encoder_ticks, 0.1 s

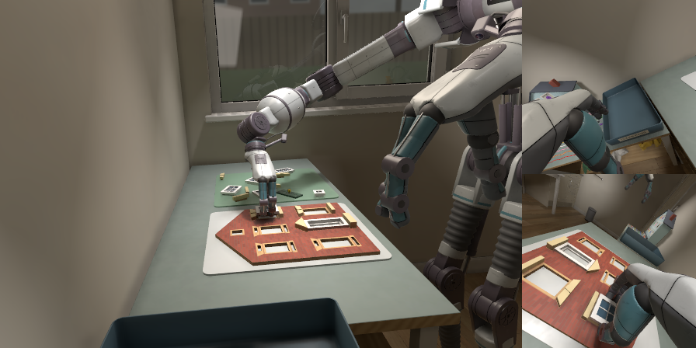R joints 59 43 -73 80 97 -52 -57, 672 -177 42, 0 0 -100, 20 98 0, 51, tips 22 22 153, 30 94 155, 6 94 154. L joints 32 58 -15 102 52 -73 19, 673 483 282, 0 0 -100, -100 0 0, 119, tips 21 13 152, 30 -130 154, 6 -130 154. Torso joints 570. Base. Camera 977 780 418, -28 -92 -26, -95 30 -5
2723,2542,1216,2958,3147,1462,1400,51,22,22,153,30,94,155,6,94,154,2412,2710,1878,3210,2638,1216,2265,119,21,13,152,30,-130,154,6,-130,154,570,0,0,2048

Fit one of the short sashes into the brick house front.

2719,2538,1216,2952,3146,1464,1395,36,22,35,151,30,85,154,6,90,154,2411,2710,1878,3210,2638,1216,2265,119,21,13,152,30,-130,154,6,-130,154,570,0,0,2048
